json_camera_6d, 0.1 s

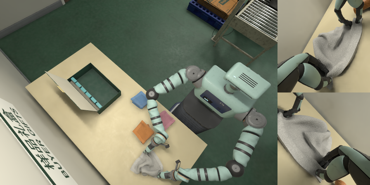R 72 427 1180, -8 41 91, -77 56 -32, 10, tips 13 30 104, 17 50 105, 3 54 105. L 165 576 1121, -8 41 91, 98 -12 14, 10, tips 13 -30 103, 18 -50 105, 4 -53 105. Base. Camera 1257, 7 -41 -91
{"right": {"position": [0.072, 0.427, 1.180], "rotation": [0.638, 0.723, -0.266, -0.766, 0.559, -0.318], "gripper": 0.010, "thumb": [0.013, 0.030, 0.104], "index": [0.017, 0.050, 0.105], "middle": [0.003, 0.054, 0.105]}, "left": {"position": [0.165, 0.576, 1.121], "rotation": [-0.165, -0.905, 0.392, 0.983, -0.121, 0.136], "gripper": 0.010, "thumb": [0.013, -0.030, 0.103], "index": [0.018, -0.050, 0.105], "middle": [0.004, -0.053, 0.105]}, "base": [0.000, 0.000, 0.000]}

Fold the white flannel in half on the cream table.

{"right": {"position": [0.072, 0.428, 1.183], "rotation": [0.637, 0.723, -0.267, -0.767, 0.560, -0.314], "gripper": 0.000, "thumb": [0.014, 0.043, 0.099], "index": [0.017, 0.042, 0.102], "middle": [0.004, 0.050, 0.104]}, "left": {"position": [0.165, 0.577, 1.123], "rotation": [-0.165, -0.906, 0.391, 0.984, -0.122, 0.133], "gripper": 0.000, "thumb": [0.014, -0.040, 0.100], "index": [0.018, -0.044, 0.103], "middle": [0.004, -0.049, 0.103]}, "base": [0.000, 0.000, 0.000]}
